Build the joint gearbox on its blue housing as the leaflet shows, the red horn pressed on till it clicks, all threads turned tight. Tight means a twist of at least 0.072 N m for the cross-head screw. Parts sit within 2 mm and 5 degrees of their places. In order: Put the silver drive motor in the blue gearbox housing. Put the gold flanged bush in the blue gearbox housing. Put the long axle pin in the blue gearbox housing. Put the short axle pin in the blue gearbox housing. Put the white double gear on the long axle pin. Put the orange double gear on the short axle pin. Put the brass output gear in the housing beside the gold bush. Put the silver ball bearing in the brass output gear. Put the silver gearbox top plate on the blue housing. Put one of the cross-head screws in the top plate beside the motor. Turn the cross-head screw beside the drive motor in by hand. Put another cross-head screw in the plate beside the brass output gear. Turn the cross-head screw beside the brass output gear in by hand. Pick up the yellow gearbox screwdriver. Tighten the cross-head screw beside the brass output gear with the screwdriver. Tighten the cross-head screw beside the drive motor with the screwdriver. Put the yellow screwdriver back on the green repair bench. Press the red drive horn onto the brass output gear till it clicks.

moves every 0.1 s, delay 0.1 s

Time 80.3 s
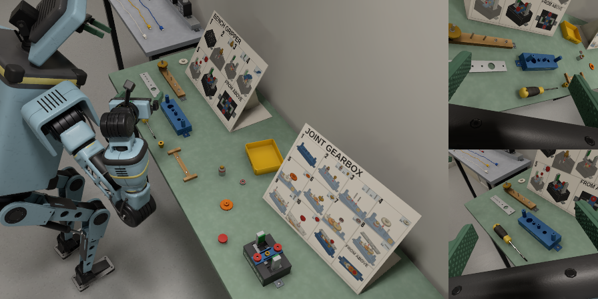C547 R433716503514530594599492488110e428776440 L382733612588543482501460408110e298772651

hold
B500500496
B500500484
B500500468
B500500453
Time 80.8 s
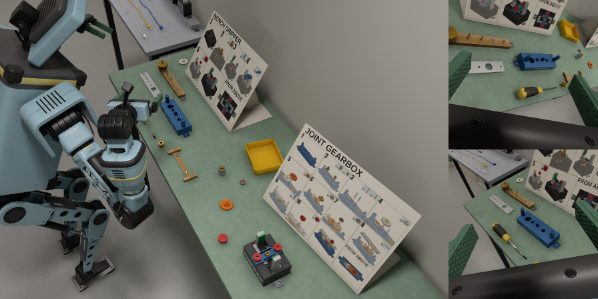C547 R432716500517530594598492485110e426776438 L384733610588543479498460408110e300772652

B500500442
B500500434
B500500430
B500500430
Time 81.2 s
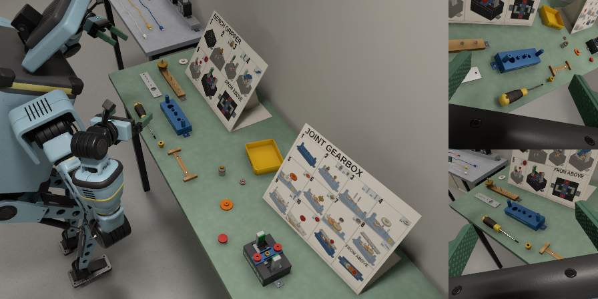C547 R427716480534530589594492467110e411776422 L399733597582543464482460410110e322772653

B500500435
B500500443
B500500454
B500500468
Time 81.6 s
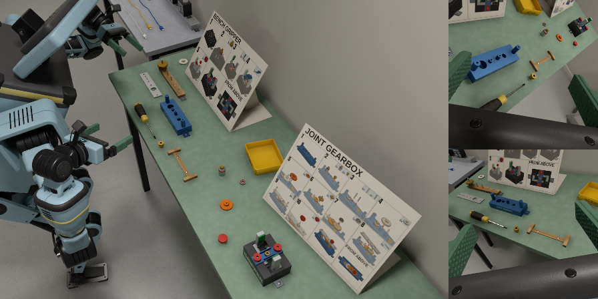C547 R417716460550530581586492450110e390776405 L412733580574543449465460415110e348772649

B500500485
hold
hold
B500500499
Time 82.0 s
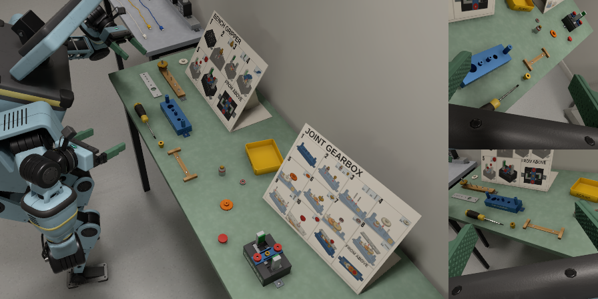C547 R415716456553530579584492447110e383776401 L415733576572543446462460417110e355772647

hold
R501500501
R502500502501499501500
R504500503501499502500e505499502
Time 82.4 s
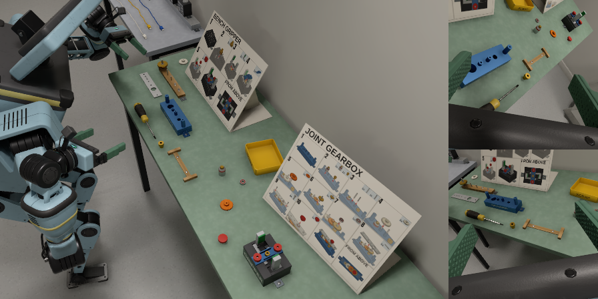C547 R415716456553530579584492447110e383776401 L415733576572543446462460417110e356772647

R505499504501499503500e508498502
R506499505501499503500e508498502
R506499506501498503500e508498502
R507499507502498503500e509498503
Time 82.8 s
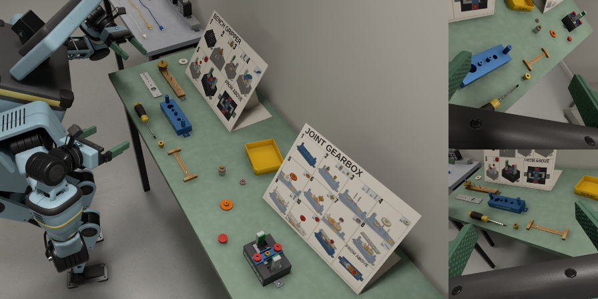C547 R417716458550531581585497448110e386775402 L415733576572543446462460417110e356772647

R509500508502498504500e510498504
R510500509501498505500e511497504
R510499511501497506500e512495504
R511499512501497506500e513495504
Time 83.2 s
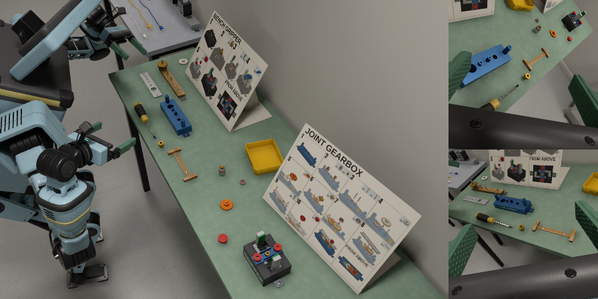C547 R421716462545533583587504451110e390774403 L415733576572543446462460417110e356771647

R512500513501498506500e514495505
R512500515501498506500e514494505
R513501516500498507500e515493505
R513502517499498508500e516492506
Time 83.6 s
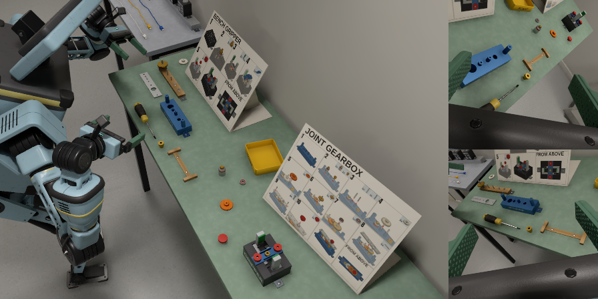C547 R426715468539535585588513455110e396771405 L415733576572543446462460417110e356772647

R513502518499498508500e515491506
R514502519499499508500e515491506
R514503520498499508500e516490507
R514505521497499508500e515489507
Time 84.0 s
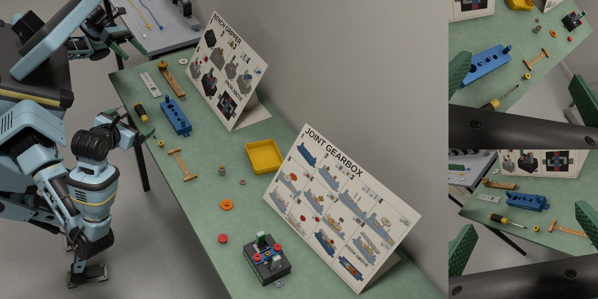C547 R432716476531541585587523457110e402768408 L415733576572543446462460417110e356772647

R514506522497500508500e514488506
R513507522496501509500e515488506
R513508521495501509500e515486506
R514509521495502508500
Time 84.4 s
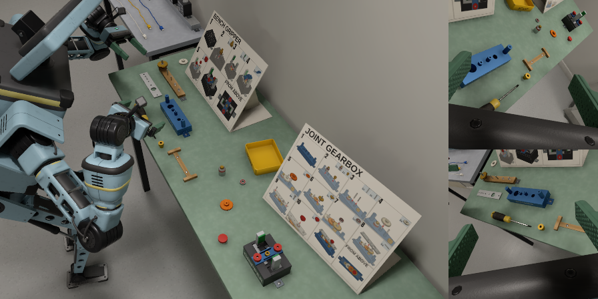C547 R438719485525550583584532455110e409762410 L415733576572543446462460417110e356772647

R514510521494503507500
R513512520493503507500e512484506
R514513518493504508500e511484506
R514515516493505507500e509484504
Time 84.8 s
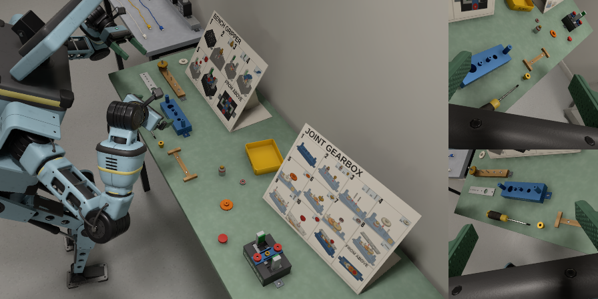C547 R444724495522561576578536449110e415756413 L415733576572543446462460417110e356772647

R514516515492505506500e508483503
R514517513491506506500e508482503
R514517511491507506500e508483504
R514518509491507505500e506484502
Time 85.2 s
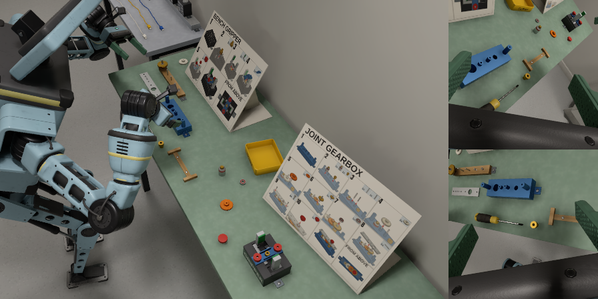C547 R450731501521572566569537438110e419748415 L415733576572543446462460417110e356771647

R515518506491508504500e505484502
R515518503491509504500e504484501
R515519501491509503500e504485502
R515518498491509502500e503485501
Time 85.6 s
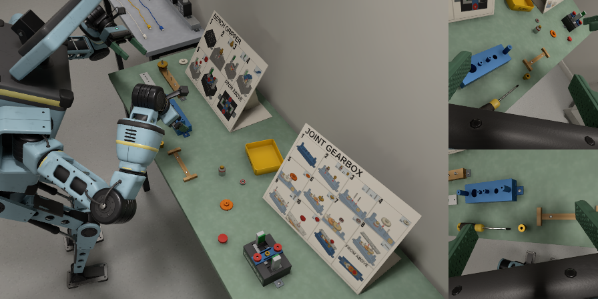C547 R457739503523581553559532426110e421741417 L415733576572543446462460417110e355771647

R515518496492509502500e502485501
R515517493492509502500e501484500
R515516491492509502500e501486500
R514515490492509501500e501489500
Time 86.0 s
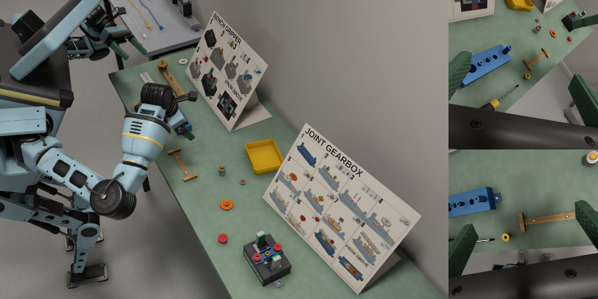C547 R463747502526588539547524415110e422735417 L415733576572543446462460417110e355771647

R513514489492509500500e500489499
R513513488493509500500e499487499
R512512487494508500500e499489499
R512511487494508500500e499489499
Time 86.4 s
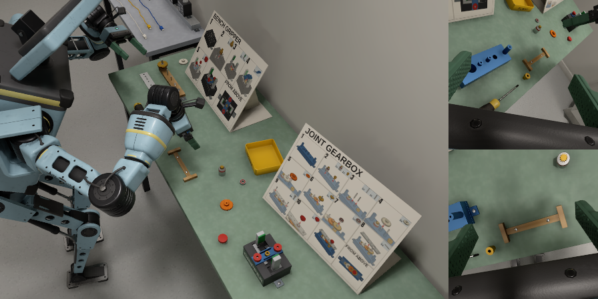C547 R469753497529592526535515408110e423730417 L415733576572543446462460417110e356771647

R510510487494507500500e499491499
R510507488494507499500e499490499
R508508487495506499500e499495499
R507506489496505499500e499495499
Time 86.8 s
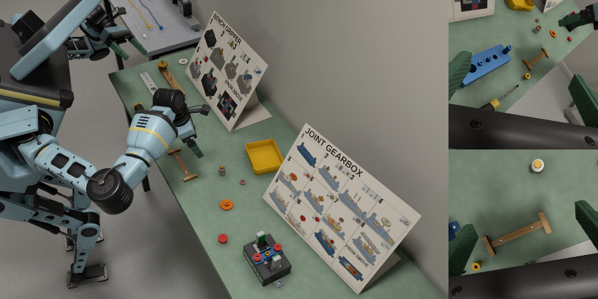C547 R474757491532594514525506403110e422725417 L415733576572543446462460417110e355772647

R507505489496505500500e499493498
R506504491497504500500e499495500
R504504493498503499500e500497499
R503503494498503499500e500498499
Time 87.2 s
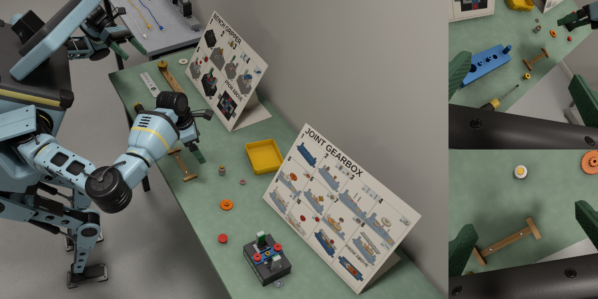C547 R476759487533594508519502402110e422723417 L415733576572543446462460417110e356772647

R502502496e500499500
Re499498501
hold
hold
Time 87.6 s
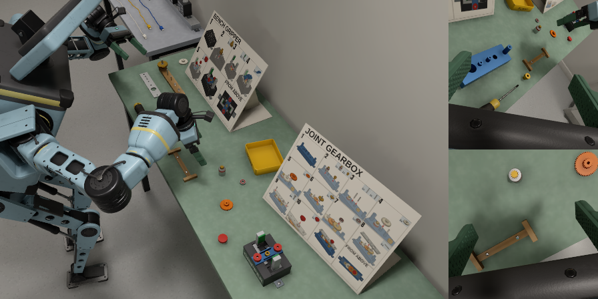C547 R477760486534594506517500401110e422722416 L415733576572543446462460417110e356771647

R508509501500501499460
R518518503500502499460
R524526505500502499460
R525528506500501498460
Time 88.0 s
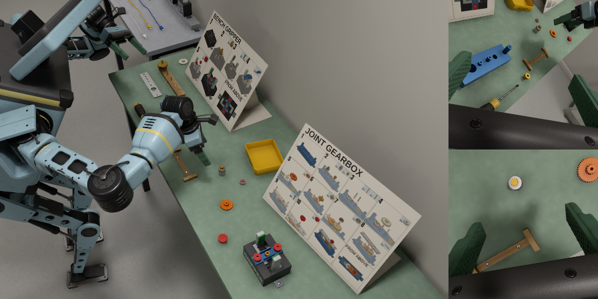C547 R482765487535594505515500401083e423724418 L415733576572543446462460417110e355772647

R520526505500501498464
R513520503
R506511501
R502503500
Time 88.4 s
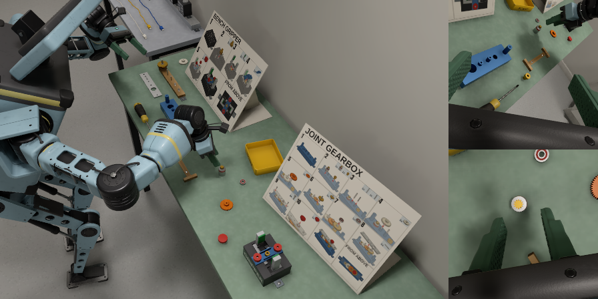C547 R489775489536593505514500401039e426728422 L415733576572543446462460417110e356771647

hold
hold
R506507500
R512515500
R512519501
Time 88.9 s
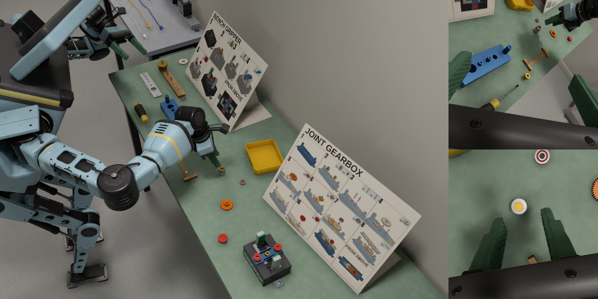C547 R491776489537593505514500401039e426729423 L415733576572543446462460417110e356771647

R509517501
R507517501500499499500
R506515500
R503509501
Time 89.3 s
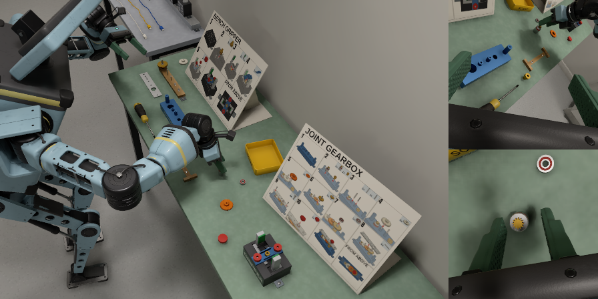C547 R495784489537593505514500401039e428732425 L415733576572543446462460417110e356772647

R501503500
R500500500
hold
R500500500500500500460
hold
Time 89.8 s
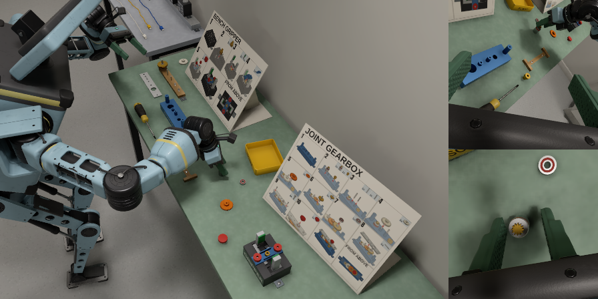C547 R496786489537593505514500401039e428733426 L415733576572543446462460417110e356771647

hold
hold
hold
hold
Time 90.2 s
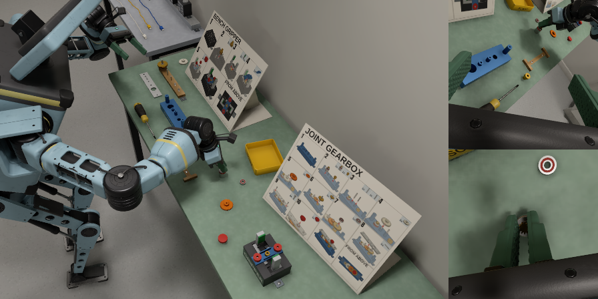C547 R496786489537593505514500401010e428733426 L415733576572543446462460417110e356772647

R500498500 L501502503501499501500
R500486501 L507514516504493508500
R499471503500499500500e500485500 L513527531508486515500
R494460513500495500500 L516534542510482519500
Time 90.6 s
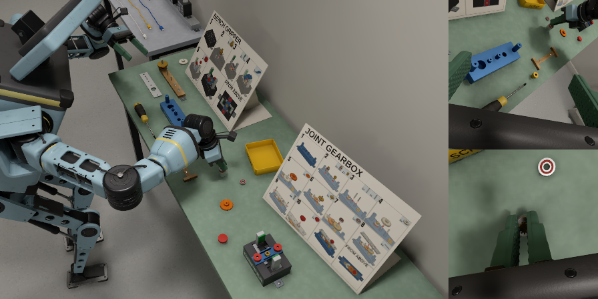C547 R496782489537593505514500401010e428732426 L417737581572551453471461413110e355770648

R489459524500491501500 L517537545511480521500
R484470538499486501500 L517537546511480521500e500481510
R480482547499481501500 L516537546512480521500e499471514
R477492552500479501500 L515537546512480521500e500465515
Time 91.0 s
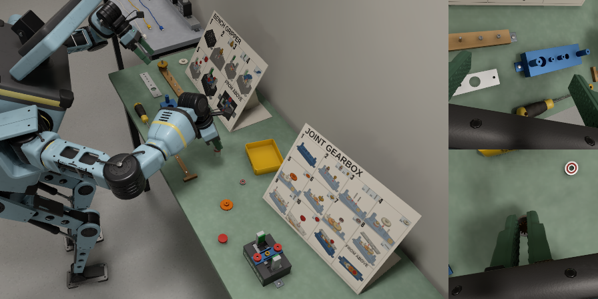C547 R490768501535593510531499405010e430725430 L424753600561577483508472404110e354764653

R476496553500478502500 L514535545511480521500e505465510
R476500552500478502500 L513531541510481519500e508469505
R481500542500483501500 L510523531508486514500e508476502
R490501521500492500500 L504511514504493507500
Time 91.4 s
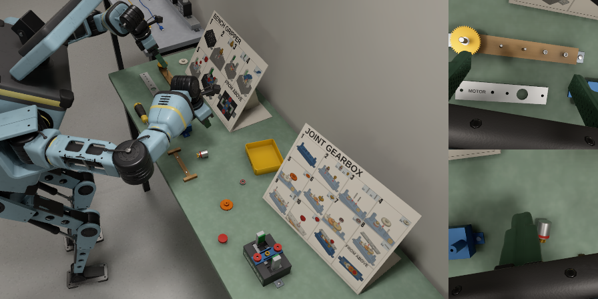C547 R480766524528594520559500419000e434724441 L430767618537592511540494409110e355750657

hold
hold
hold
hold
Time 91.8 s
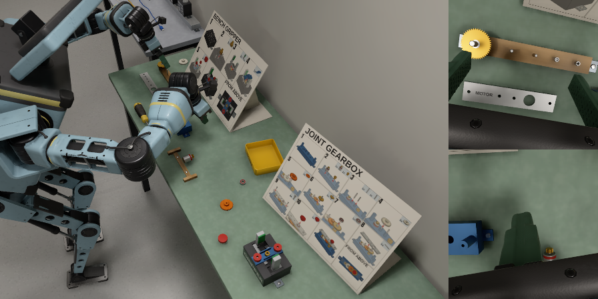C547 R478766527528594521562500422000e435724444 L431769620533593514544498410110e357747657

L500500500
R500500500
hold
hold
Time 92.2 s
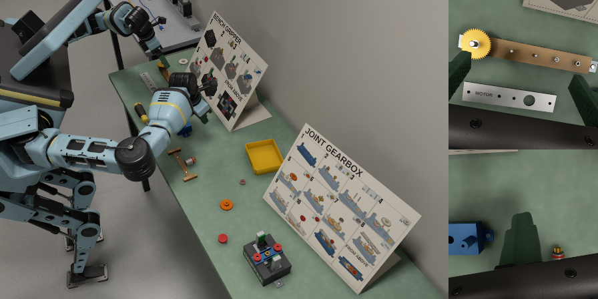C547 R478766527528594521562500421000e435724444 L431769620533593514544497410110e357747657

hold
R491508485497503505540
R482516469493506511500
R476521458491508514500
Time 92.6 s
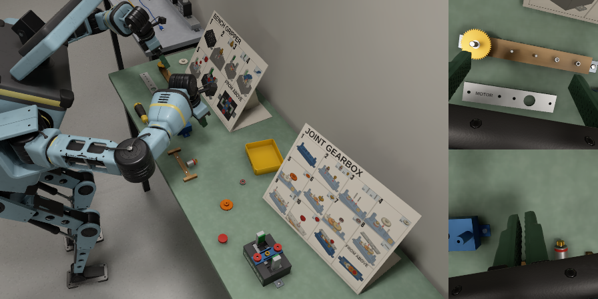C547 R476769522524596518560500420013e435725443 L431769620533593513544497410110e357747657

R475521455490508515500
R476520459491507515500
R480516467492506512500
R489510481495504507500
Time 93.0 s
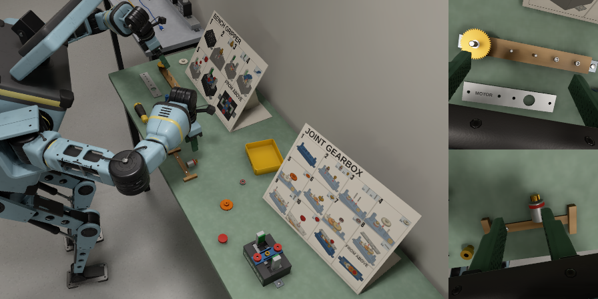C547 R466777505504600503550501414040e432727434 L431769620533593513544497410110e357747657

R496503493
hold
hold
R503510496500498500500
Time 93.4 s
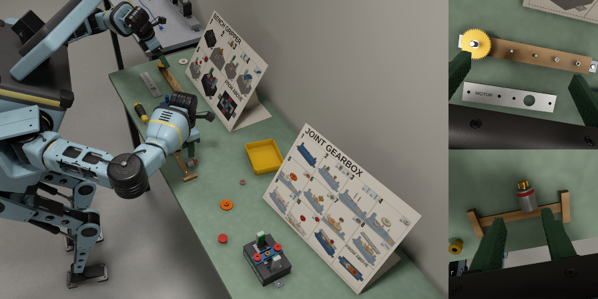C547 R464779502500600500548500412040e431728432 L431769620533593513544497410110e357747657

R504520493500496501500
R504523492500496501500
R504520494500496500500
R502517497
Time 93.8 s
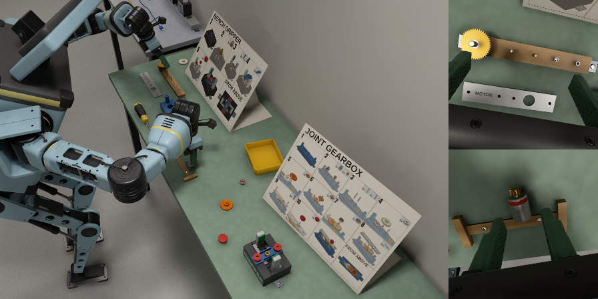C547 R466786499500600500553500415040e430731431 L431769620533593514544497410110e357747657

R500515499e500503500
R500514499
R500513500
R500509500
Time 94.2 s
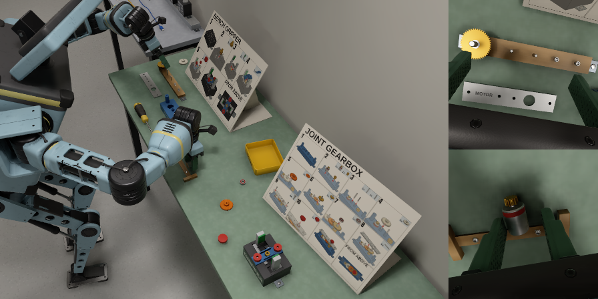C547 R466793498500600500554500416040e430733430 L431769620533593514544497410110e357747657

hold
hold
R500499500500500500460
hold
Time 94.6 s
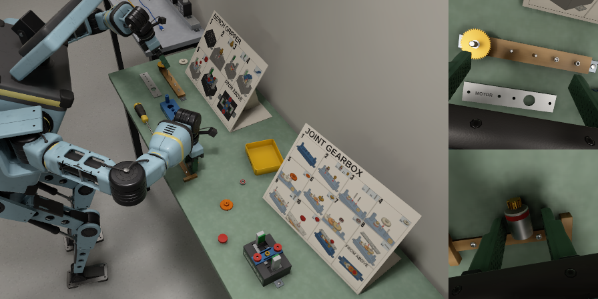C547 R466794498500600500554500416040e430734430 L431769620533593514544497410110e357747657

hold
R500500500
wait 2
R500489500
R499476502
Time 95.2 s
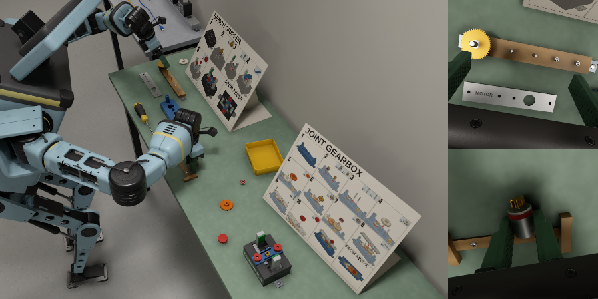C547 R466794498500600500554500416023e430734430 L431769620533593514544497410110e357747657

R497463507502498499500
R494457515505495499500 L501499498499501501460
R490458526509491499500 L506492484491505502460
R486464537513488499500e502490505 L511484468482509504460
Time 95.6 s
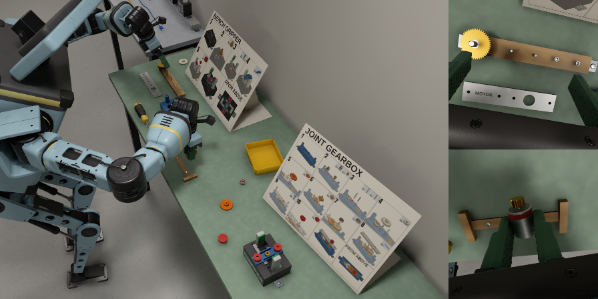C547 R465780501501600503557502418023e430729430 L431769620533594513543497410103e357747657

R483473544516485498500e503495507 L515478456476512505460
R481478549517484498500e504498510 L517475451473514506462
R479482550518483498500 L517474450472515506500
R478483551519483498500 L516473450471515506500
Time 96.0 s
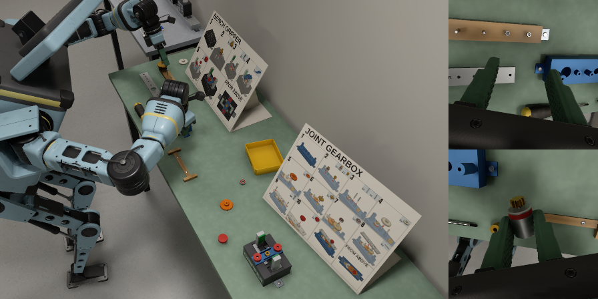C547 R457767519501597525573517433023e432726434 L437760603525594477529470409045e367747651

R478483550518483497500 L515473450471514506500
R479482549518484497500 L516472450472514506500
R481484544516485498500 L514477450474513505500
R484487536514488499500 L511484450477512504500
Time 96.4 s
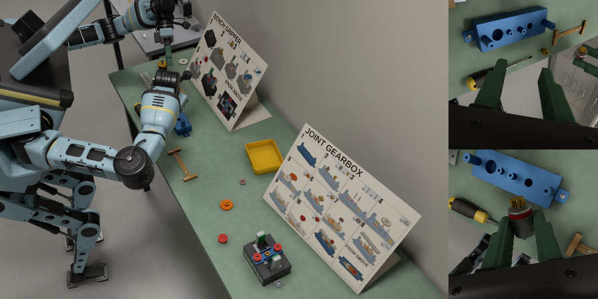C547 R448759541495587549587528460023e434729441 L444748582507577437515436424036e379748639

R491492521508493499500 L507495458485508503500
L503504470492504502500
L500506484
hold
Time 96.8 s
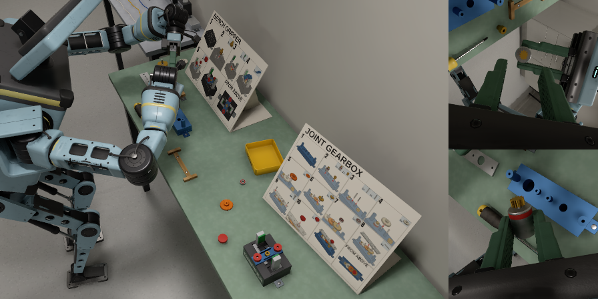C547 R444756551490580559592530474023e435732445 L447745564494560420510421440036e386751627

R499500500
hold
L500501499
L498505493
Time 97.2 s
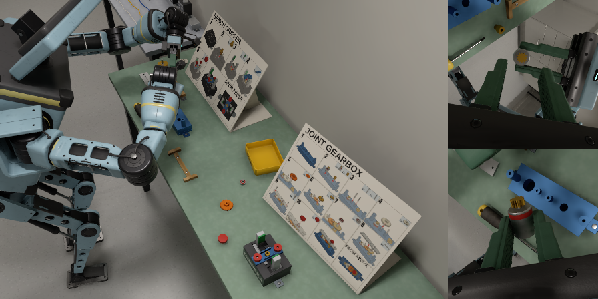C547 R443756551490580559592531474023e435732445 L447745563494559420510420441036e386751627

L497510488
L497511487
L498509488
L499508488
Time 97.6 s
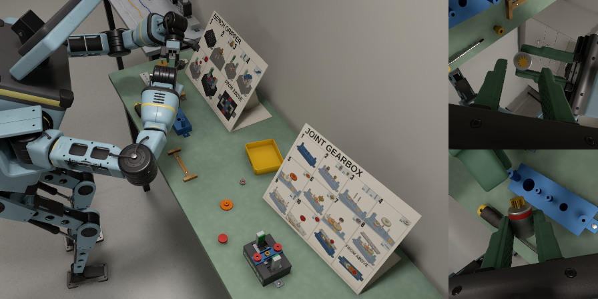C547 R443756550490580559592531474023e435732445 L446749559494559420510420441036e386754626

L499509489
L499509489
L499508490
L500504494
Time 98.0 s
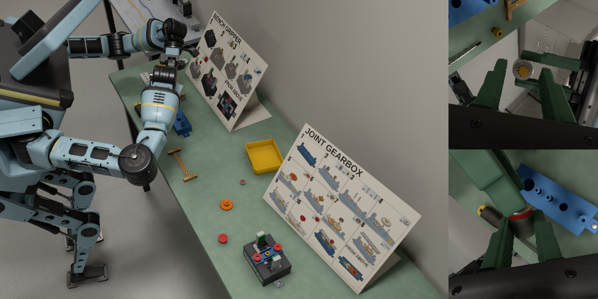C547 R443756550490580559592531474023e435732445 L446752554494559420510420441036e386756624

hold
hold
L500500500500500500464
hold
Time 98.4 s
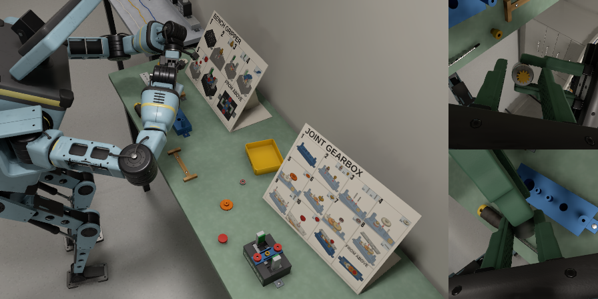C547 R443756550490580559592530474023e435732445 L446753552494559420510420441036e386757624

hold
hold
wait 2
R500500500501500500511
hold
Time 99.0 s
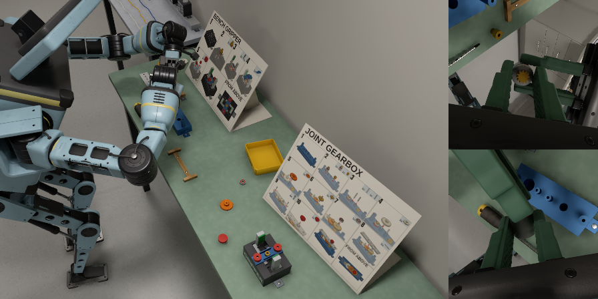C547 R443756550490580559592531474023e435732445 L446753552494559420510420441023e386757624

R500500500500500500500
R500500500
hold
hold
R502490492e498492492
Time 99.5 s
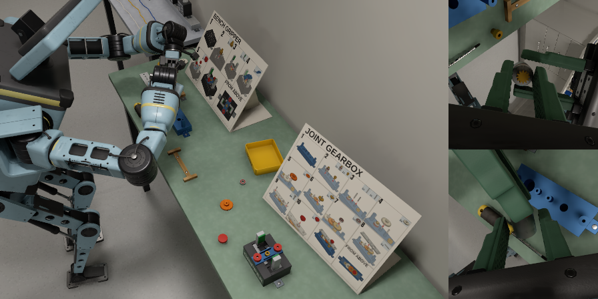C547 R443756551490580559592531474034e435732445 L446754552494559420510420440023e386757624

R502483483499500500503
R498493473495501497500
R493513467491502494500 L500501501502501498500
R491528462488502493500 L498507508511508489500
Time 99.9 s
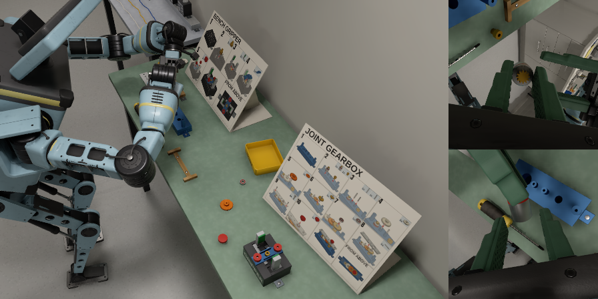C547 R443752544492582557592528473037e434729440 L446754552494559420510420441023e386757624

R489536459486502492500 L496514516521517479500
R488539459486503491500 L496517521526521474500
R489539462487503491500 L497517523527521474500
R492534473490501494500 L499516522527521474500
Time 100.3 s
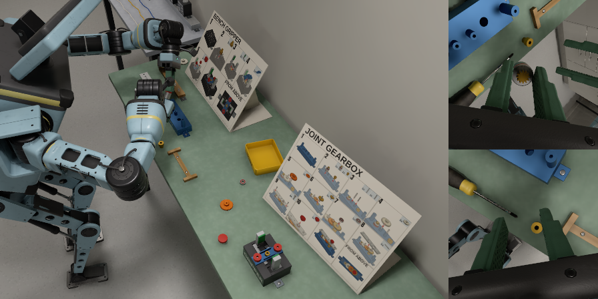C547 R439766527505591540593511465037e430730429 L445759558498579439477440423023e387752626

R496528484493501496500 L500517522526521474500e495494512
R499516494496501498500e500501500 L500518519523518477500
R499505499 L500519516519514482500
L500511509511508490500
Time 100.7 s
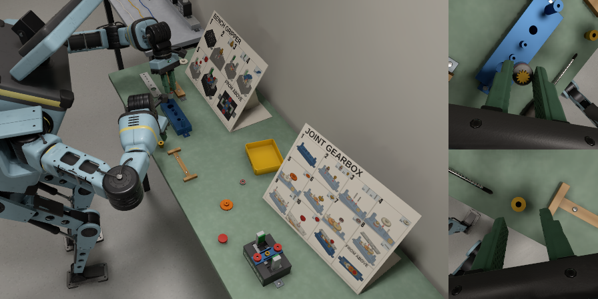C547 R437778519512595530593500462037e428733426 L444767567518594470439487422023e384749631

L499505502504503497500
L500500500
hold
R500500500
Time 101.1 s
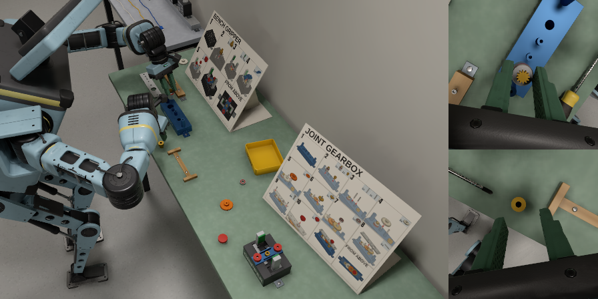C547 R437778519512595530593500462037e428732426 L444770569524595478433500426023e383749633

hold
L499504500
L498511500
L496517501
L496519501
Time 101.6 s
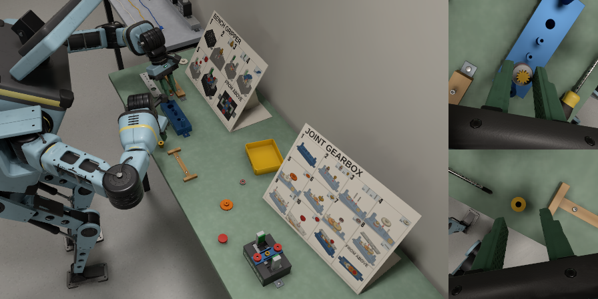C547 R437778519512595530593500462037e428732426 L444772569524595478433500426023e383750634

L496518501
L497517501
L498513501
L499508500
